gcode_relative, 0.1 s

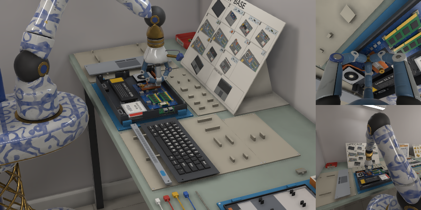R 491 19 20, -1 -1 -100, -95 -31 1, 9, tips 0 -13 131, 11 6 132, -10 6 132. Base. Camera -70 -1615 832, 29 84 -46, 94 -34 -3

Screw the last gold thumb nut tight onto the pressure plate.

G91 G1 X0.1 Y0.1 Z0.8 A0.2 B0.0 C-0.1 S0.0
